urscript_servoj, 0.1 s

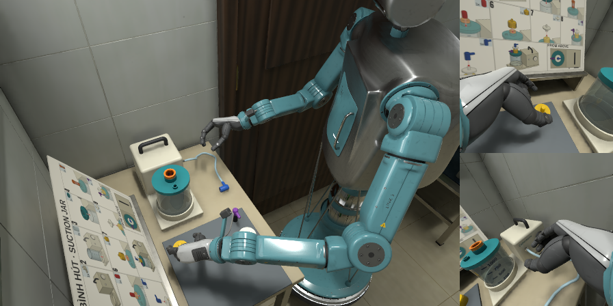R joints 20 10 -40 99 -18 -45 108, 542 -3 920, 47 73 -50, 84 -54 0, 30, tips 15 24 124, 21 70 125, 4 70 126. L joints 16 35 -10 80 51 -30 44, 578 341 858, 41 -62 -66, -83 -55 0, 43, tips 15 -7 125, 15 -86 125, 6 -44 74. Torso joints 355. Base. Camera 419 806 1687, 4 -71 -70, -100 -7 1
servoj([0.3415, 0.1744, -0.7026, 1.7236, -0.3098, -0.7787, 1.8907]) # right
rq_move(175) # right
set_thumb([0.015, 0.024, 0.124]) # right
set_index([0.021, 0.070, 0.125]) # right
set_middle([0.004, 0.070, 0.126]) # right
servoj([0.2835, 0.6090, -0.1807, 1.3935, 0.8877, -0.5229, 0.7763]) # left
rq_move(142) # left
set_thumb([0.015, -0.007, 0.125]) # left
set_index([0.015, -0.086, 0.125]) # left
set_middle([0.006, -0.044, 0.074]) # left
set_torso([0.355])
set_base([0.000, 0.000, 0.0000])

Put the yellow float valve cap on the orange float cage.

rq_move(174) # right
set_thumb([0.015, 0.025, 0.124]) # right
servoj([0.2844, 0.6228, -0.2209, 1.2925, 1.0061, -0.4311, 0.6595]) # left
set_middle([0.006, -0.043, 0.074]) # left
set_base([0.000, 0.000, -0.0002])
